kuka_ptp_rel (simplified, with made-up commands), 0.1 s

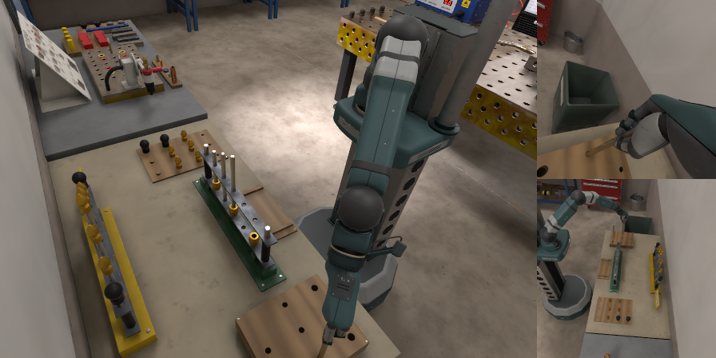R joints -38 46 77 20 0, 603 443 205, 0 0 -100, 79 62 0, 3, tips 15 36 124, 23 52 125, 6 56 125. Torso joints 628. Base. Camera 881 586 837, -43 -59 -69, -83 55 5

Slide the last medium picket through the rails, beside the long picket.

GRIP(0.0)
SET_thumb({thumb_x -0.2, thumb_y 1.0, thumb_z -0.5})
SET_index({index_x -0.2, index_y -1.0, index_z -0.9})
